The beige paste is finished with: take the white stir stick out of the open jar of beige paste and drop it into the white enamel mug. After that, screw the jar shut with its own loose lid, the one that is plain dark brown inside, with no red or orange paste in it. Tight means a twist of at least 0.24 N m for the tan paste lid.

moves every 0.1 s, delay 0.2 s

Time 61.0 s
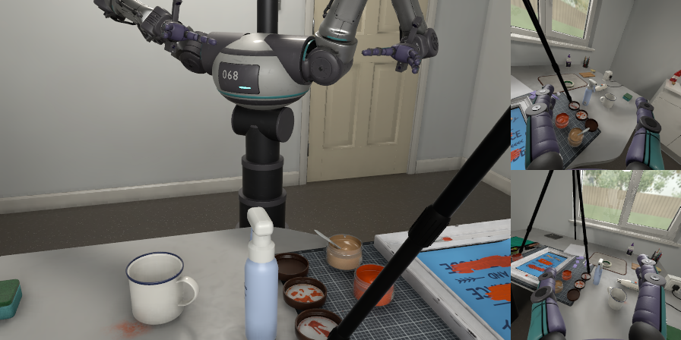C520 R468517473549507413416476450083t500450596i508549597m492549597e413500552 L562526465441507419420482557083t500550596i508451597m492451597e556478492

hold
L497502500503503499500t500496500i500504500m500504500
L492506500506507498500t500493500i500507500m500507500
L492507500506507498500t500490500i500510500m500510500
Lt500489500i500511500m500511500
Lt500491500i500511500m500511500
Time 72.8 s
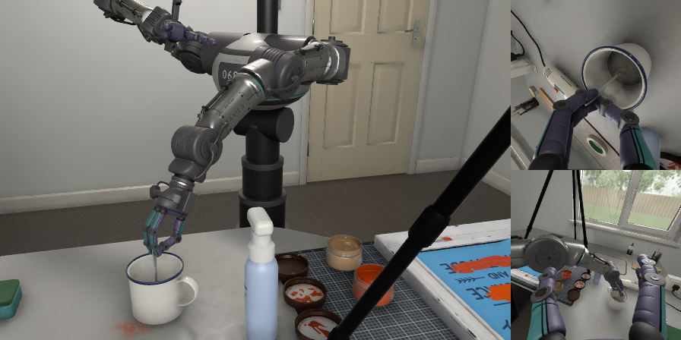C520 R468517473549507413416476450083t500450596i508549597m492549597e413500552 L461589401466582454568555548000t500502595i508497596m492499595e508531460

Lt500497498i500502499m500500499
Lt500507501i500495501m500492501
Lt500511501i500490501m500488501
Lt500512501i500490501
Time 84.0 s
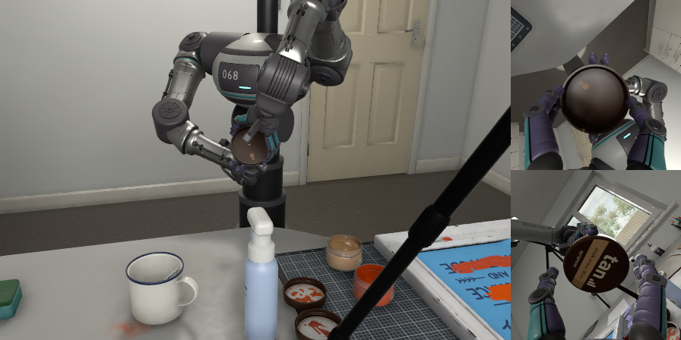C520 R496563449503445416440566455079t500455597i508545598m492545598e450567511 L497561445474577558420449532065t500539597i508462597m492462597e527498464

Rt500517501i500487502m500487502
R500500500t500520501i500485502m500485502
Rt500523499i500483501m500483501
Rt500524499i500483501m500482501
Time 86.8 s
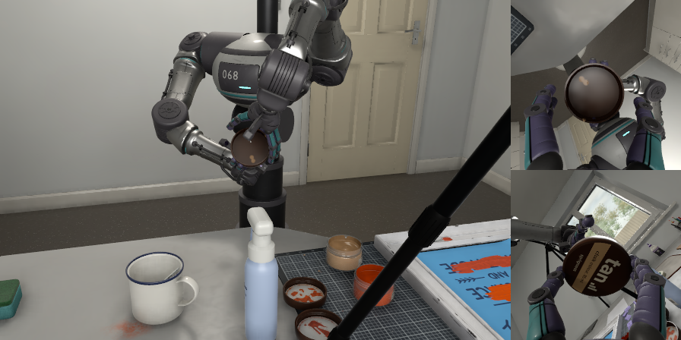C520 R496565451503446416439565455065t500462597i508538598m492540598e449568511 L498558443474578557420450532083t500548596i508453597m492453597e527497464

R497505509508505511500 L511504497488493497500t500493502i500506502m500506502
R497502504510506513500 L512512501486491496500t500503499i500498499m500498499
R496500502511507514500e489498503 L512515503485490496500
R496500502511507514500 L511515503484490496500
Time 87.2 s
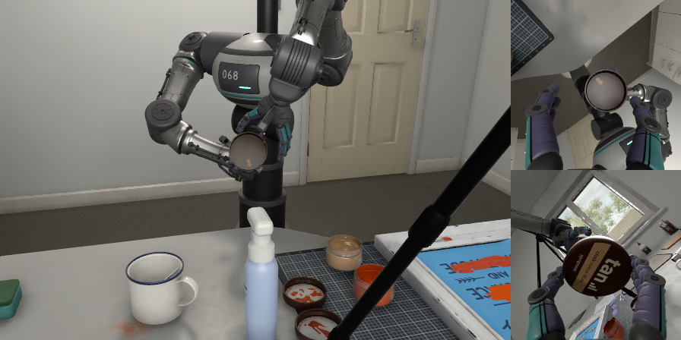C520 R495568455505456410428560467065t500462597i508538598m492540598e444568513 L503559441472587541415458531075t500543598i508457598m492457598e530492468

R497500502511506514500 L511516503484491495500t500502499
R497499502511506514500 L511516503484491495500
R496499501511505514500 L511516503484491495500
R496500501511504515500 L511516503484491496500
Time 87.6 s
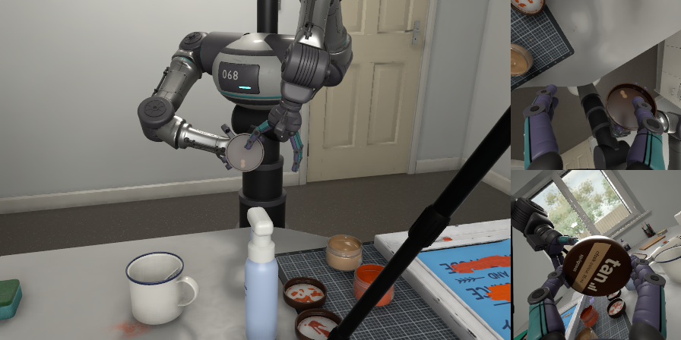C520 R493568456503473404414548483065t500462597i508538598m492540598e441566513 L507566442474595515408471527082t500547596i508454597m492454597e530487474

R496500502511503515500 L511516503484490496500
R496500502511502515500 L511516503484490495500
R496500501511501515500 L511517503484491495500
R497500501511500515500 L511517502484491496500
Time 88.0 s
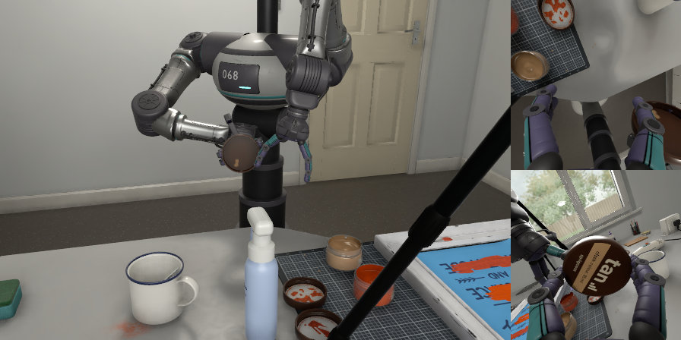C520 R492568456503490401405529494065t500462597i508538598m492540598e438562512 L512573442480597489403482519082t500547596i508454597m492454597e530485476

R497500501511500516500 L511517502484490496500
R497499501511500516500 L511516503484490495500
R496499501511500515500 L511516503484491495500e502515483
R496500502511499515500 L511517502484491495500
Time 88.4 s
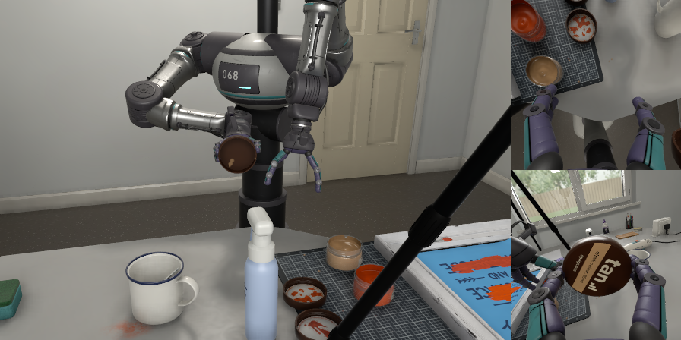C520 R490568457503507400400507497065t500462597i508538598m492540598e435555510 L517581443489593465401492508082t500547596i508454597m492454597e533488471

R496500501511498515500 L510517502484491496500
R497499501511496515500 L510516502484491496500
R497500501511495515500 L511516502484490496500
R496500502511495514500 L511516502484490495500
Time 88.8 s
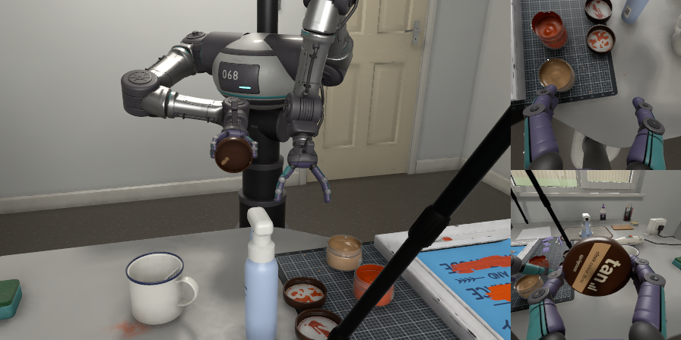C520 R489569457503524403401486494065t500462597i508538598m492540598e434548508 L522588444501583444400498496082t500547596i508454597m492454597e531498463

R496500501511496514500e497484498 L511517502484491495500
R496499501511495515500e499483498 L511517502484491496500
R497499501511494515500e500483498 L511517502484491496500
R496500501511494514500 L510517502484490495500
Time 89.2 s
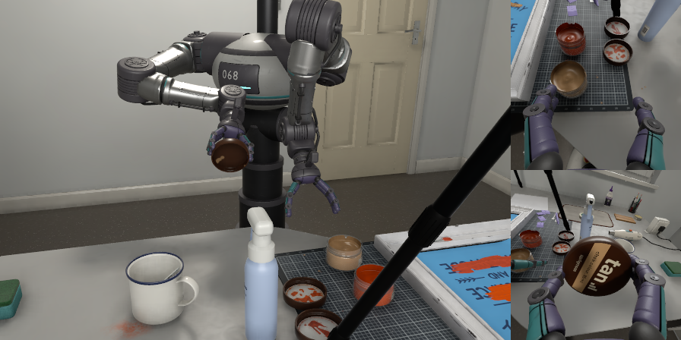C520 R487569458503540408407467483065t500462597i508538598m492540598e432540507 L527595444515567427402502482082t500547596i508454597m492454597e522514457

R496500501511493513500 L510517502484490495500
R496500501511492513500 L511517502484491496500
R497500501511491512500 L511516502485492496500
R497500501511490512500 L509514501487492496500
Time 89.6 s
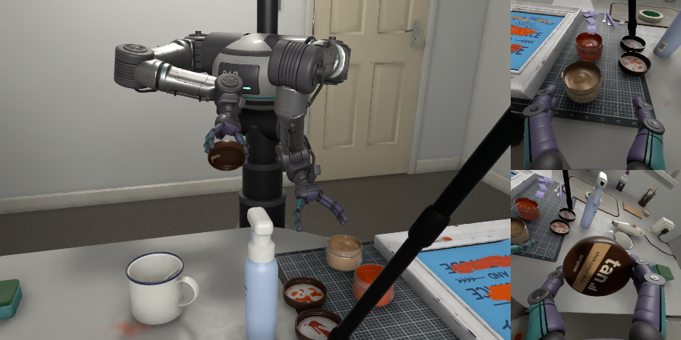C520 R485570458502555417418453467065t500462597i508538598m492540598e432533507 L531602445529547417405502468082t500547596i508454597m492454597e516532456

R497500501511490512500 L506509501491494497500
R496500501511491512500 L503505501495497499500
R497500501510491511500
R497500501509492509500 L501501500499500500500
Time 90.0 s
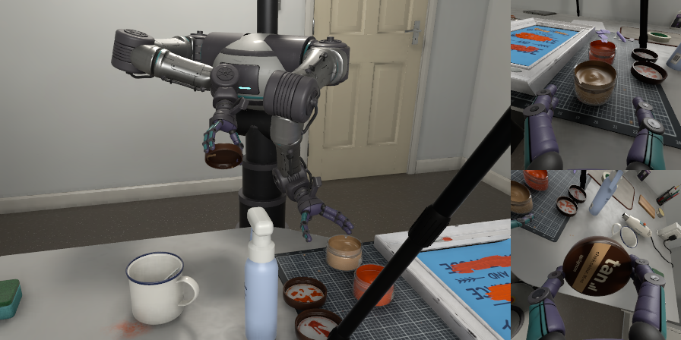C520 R484570459502569427433447448065t500462597i508538598m492540598e432525508 L534606445538534414409500459082t500547596i508454597m492454597e515542457

R498500501507494507500
R499499500504497504500 L500500500
hold
hold
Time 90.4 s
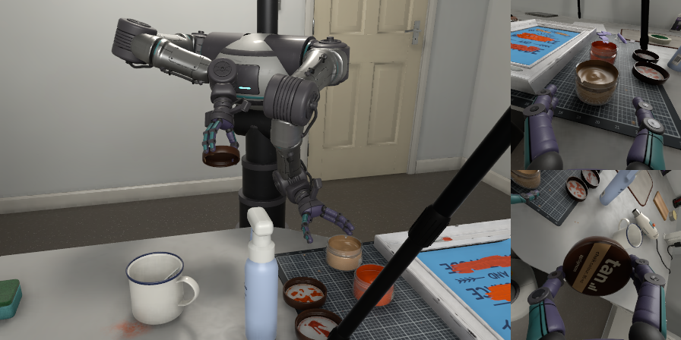C520 R483570459501576435444446437065t500462597i508538598m492540598e434521508 L534607445538533414409500459082t500547596i508454597m492454597e515543457

hold
hold
hold
L502502495
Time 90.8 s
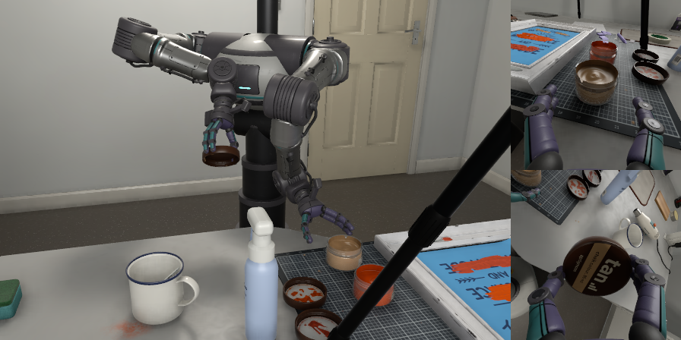C520 R483570459501576435444447437065t500462597i508538598m492540598e434521508 L534607445538533414409500459082t500547596i508454597m492454597e515543457

L505505490
L507508484
L508509481500499500500
L508507483
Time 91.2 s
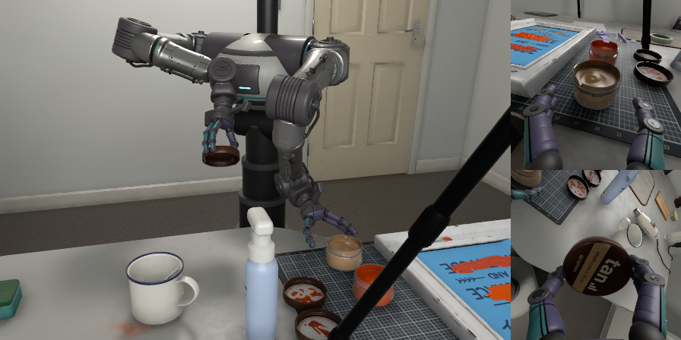C520 R483570459501576435444447437065t500462597i508538598m492540598e434521508 L536609441538533414409500459082t500547596i508454597m492454597e517544456

L506505487t500498500i500502500m500502500
L504504491t500497501i500503501m500503501
L503502494t500483503i500512503m500513503
Lt500499500i500502500m500502500
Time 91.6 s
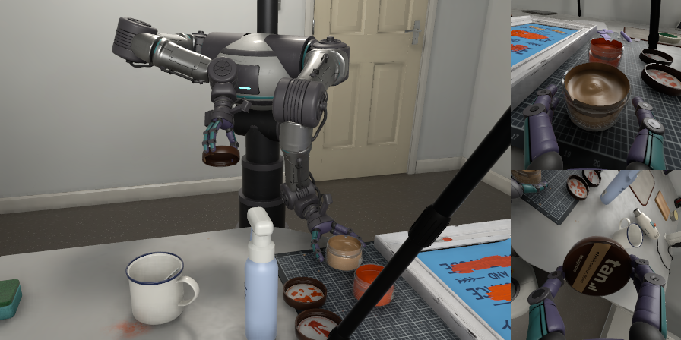C520 R483570459501576435444447437065t500462597i508538598m492540598e434521508 L539611435539533414409500458079t500545596i508455597m492455597e519544455

Lt500490501i500508501m500508501
L500500500t500482499i500515500m500514500
Lt500468495i500525499m500525499
Lt500464491i500528497m500529497
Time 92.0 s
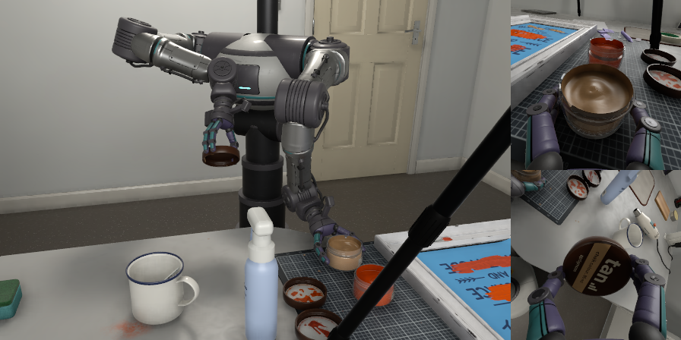C520 R483570459501576435444447437065t500462597i508538598m492540598e434521508 L539612434539533414409500459061t500536598i508464599m492463598e520544455

hold
Lt500464488i500530494m500532494
hold
hold
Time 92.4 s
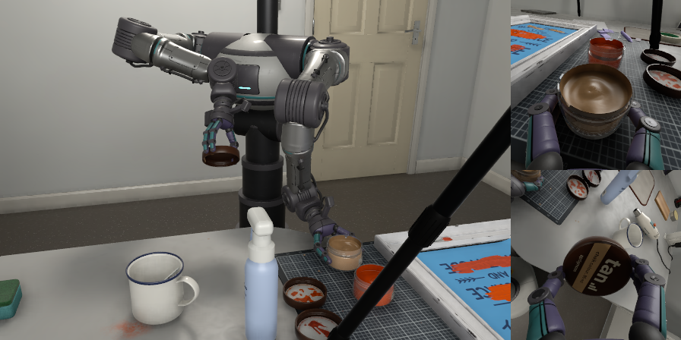C520 R483570459501576435444447437065t500462597i508538598m492540598e434521508 L539612434539533414409500459058t500534598i508464598m492464598e520544455

hold
hold
hold
hold
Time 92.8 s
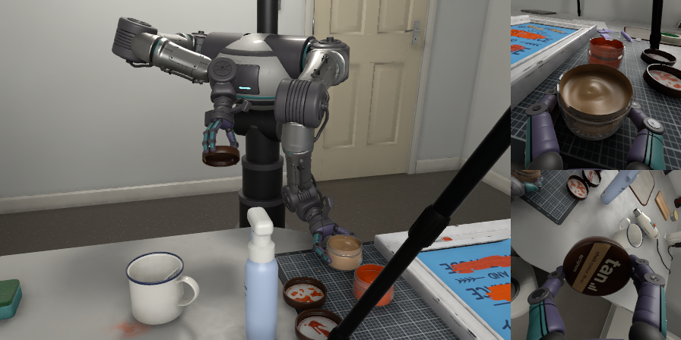C520 R483570459501576435444447437065t500462597i508538598m492540598e434521508 L539612434539533414409500459058t500534597i508465598m492464598e520544455

hold
Le506501498
Le516502495
L500500501e522503494
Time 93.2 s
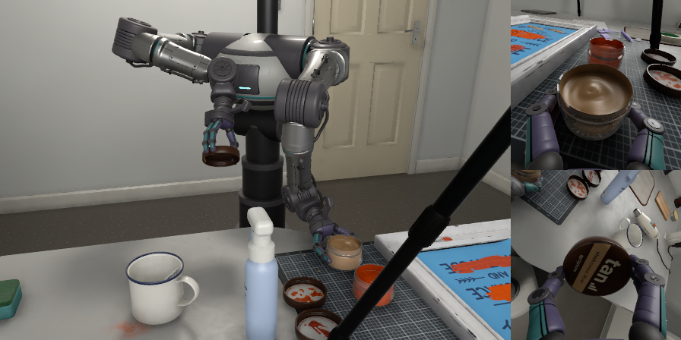C520 R483570459501576435444447437065t500462597i508538598m492540598e434521508 L539612434539533414409500459058t500534597i508464598m492464598e521544455

R500500500500500501500 Le523504495
R499500501501498502500 L500497501
R499499501503496503500 L499492501
R498497501506493504500 L494484502500501500500
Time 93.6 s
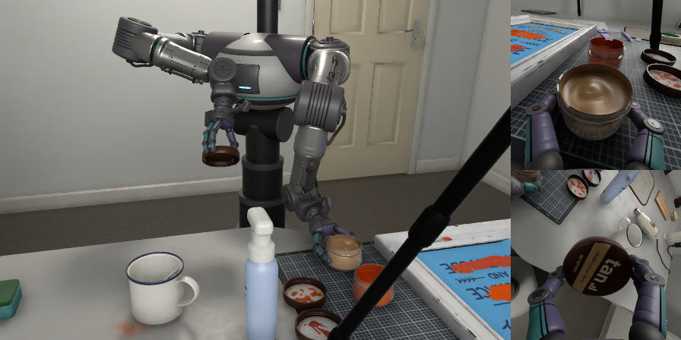C520 R483570459501576435446446436065t500462597i508538598m492540598e434521508 L539611435539533414409500458058t500534597i508464598m492464598e529545453

R497496501509491506500 L488478504500503500500
R497496501510489508500e501494501 L479478507500508500500
R497496500510488508500 L471483511500512500500
R496496501511487508500 L466491513500516500500
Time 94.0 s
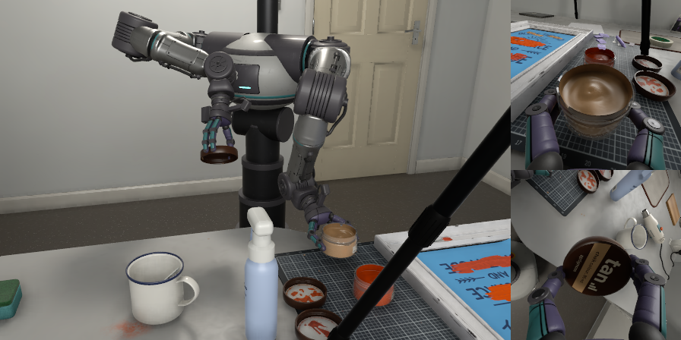C520 R482569459501583445459450424065t500462597i508538598m492540598e434518508 L534603436534533412407500464058t500534597i508464598m492464598e526539452

R496496501511487507500 L464496513500518500500
R497496501511486507500 L463498514500519500500e472501511
R497496500511486506500 L462498514499519500500e469500514
R496496501511486506500 L463498513500519500500e475499513
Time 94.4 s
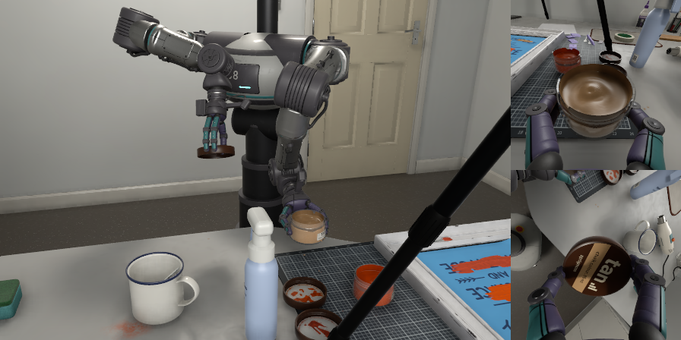C520 R480567460501591459480460410065t500463597i508538598m492540598e435516508 L518601442511533406401500488058t500534597i508464598m492464598e516538456

R496496501511486505500 L463498513500520500500e485499508
R497497501511486504500 L463498513500520500500e493503505
R497497501511486504500 L462498514500519500500e498502501
R497496501511485503500 L463498513500519500500e500502500
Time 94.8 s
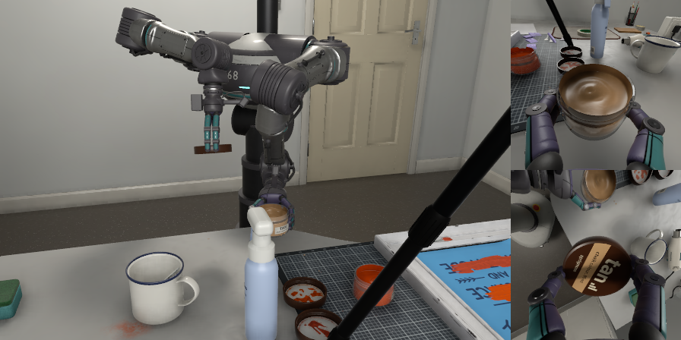C520 R479566460501597475502475403065t500463597i508538598m492540598e437516507 L502600448484533407402500517058t500534597i508464598m492464598e509538460

R497496500511485502500 L463498513500519500500e499502501
R496497500511486502500 L464498513500519500500e497500502
R496497501510487502500 L467498512500518500500e497499502
R498497501507489502500 L474498509500514500500e499500501
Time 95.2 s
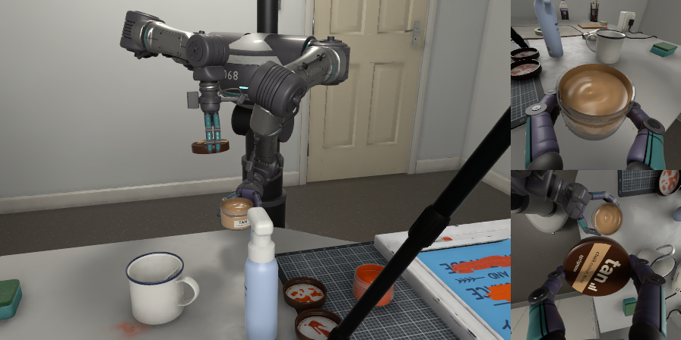C520 R477565461501600492523492403065t500463597i508538598m492540598e439518505 L485600454459533415410500544058t500534597i508464598m492464598e508539460

R499498500505493501500 L483499506500509500500
R499499500503497501500 L492499503
L497499501500502500500
hold
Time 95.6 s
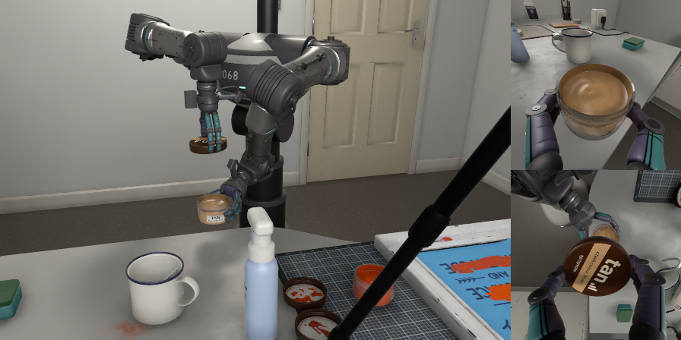C520 R476564461500600500534500406065t500463597i508538598m492540598e442519504 L477599457447533422417500556058t500534597i508464598m492464598e507538461

hold
hold
R500501500
R500508499499500499500
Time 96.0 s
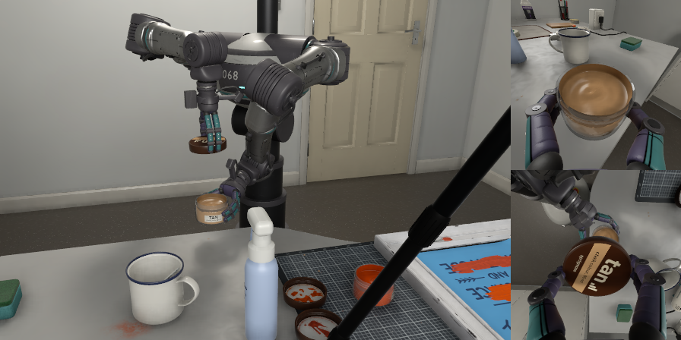C520 R476564461500600500534501406065t500463597i508538598m492540598e442519504 L477599457446533422418500557058t500534597i508464598m492464598e507538461

R500517497497500497500
R500528494496500495500
R499536492496500494500
R499537493496500495500 Lm500531495
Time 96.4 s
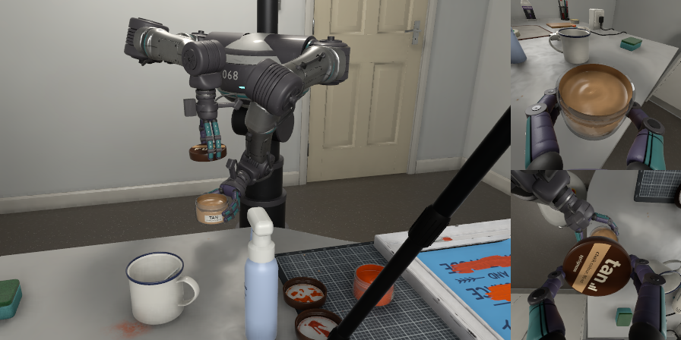C520 R476571460504600497534496406065t500463597i508538598m492540598e440523504 L477599457446533422418500557058t500534597i508464598m492464598e507538461

R500532494496500496500
R500522497
R500513499499500499500
R500506500
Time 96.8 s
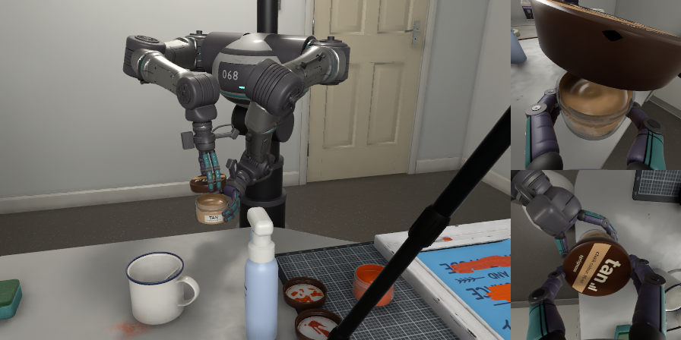C520 R476585457509599492534490406065t500463597i508538598m492540598e439531504 L477599457446533422418500557058t500534597i508464598m492464598e507538461

hold
R500500500
hold
hold
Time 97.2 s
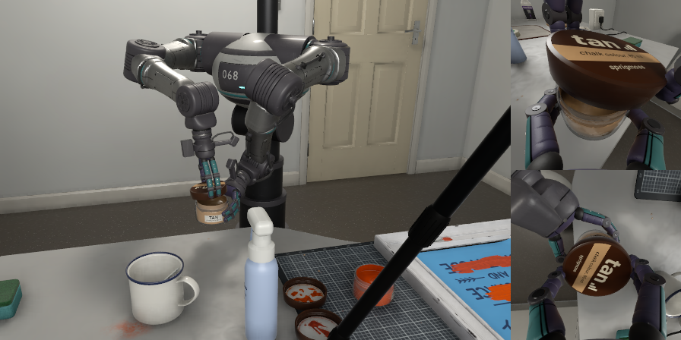C520 R476586457510599492534489407065t500463597i508538598m492540598e439532504 L477599457446533422418500557058t500534597i508464598m492464598e507538461

hold
hold
R501502501499500502500
R502505502499500504500
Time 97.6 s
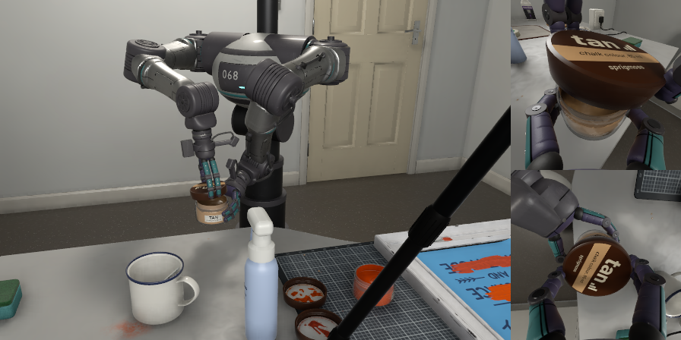C520 R476586457510599492534489407065t500463597i508538598m492540598e439532504 L477599457446533422418500557058t500534597i508464598m492464598e507538461

R502506501499500504500
R502505501
R502503500500500501500
R502502499
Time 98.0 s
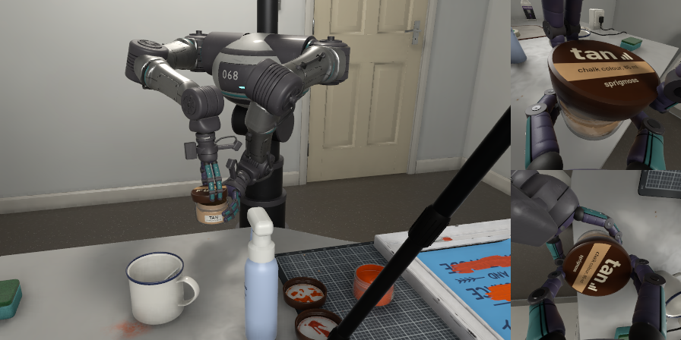C520 R477589457505599491534489407065t500463597i508538598m492540598e440532503 L477599457446533422418500557058t500534597i508464598m492464598e507538461

R503501499
R503500499
R503500499501500502500
R503501499502500503500
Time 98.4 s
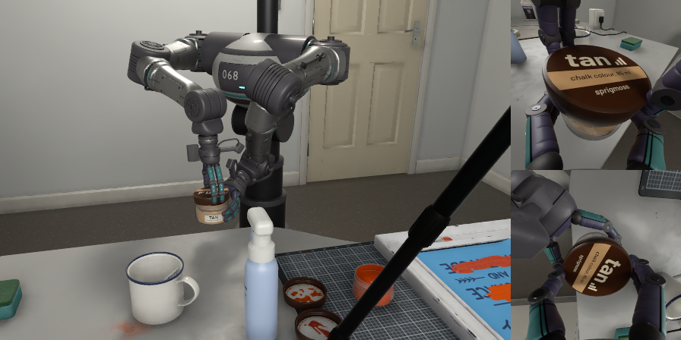C520 R478589457505599491534490407065t500462597i508538598m492540598e442533502 L477599456446533422418500557058t500533597i508464598m492464598e507538461

R502501499503500505500
R501501499504500506500
R501502499503500505500
R501503500502500503500
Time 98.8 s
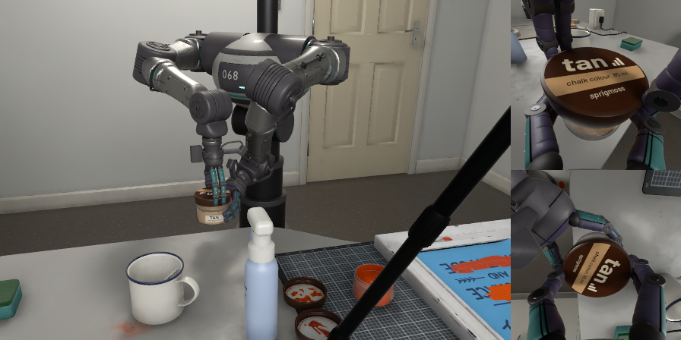C520 R478590456498600495535496406065t500462597i508538598m492539598e446533501 L477599456446533422418500557058t500533597i508464597m492463598e508538461

R500503501501500502500t500526498m500482500
R499504501
R499503501500501500500
R499502501500503500500
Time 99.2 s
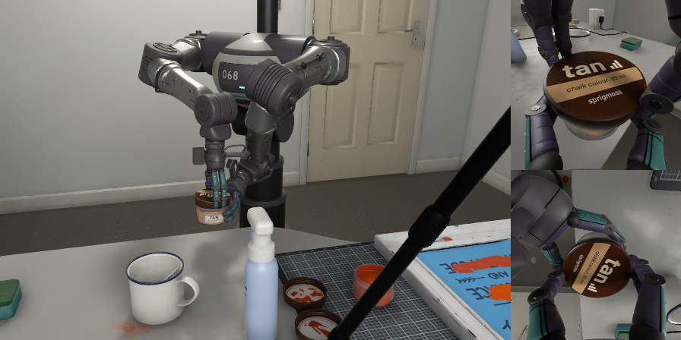C520 R478591456494600497535499406065t500462597i508538598m492540598e448534500 L477599457446533422418500557058t500533597i508464597m492463598e507538461

R499502500500507500500
R500502500500511500500
R500500500500514500500
R500500500500514500500
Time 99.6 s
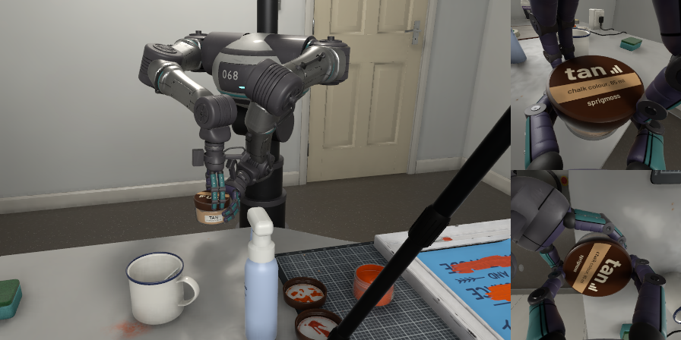C520 R478592456494600498526500403065t500463597i508539598m492540598e448534500 L477599457446533422418500557058t500533597i508464597m492463598e507538461

R500500500500513500500
R500500500500510500500
R500500500500506500500
hold
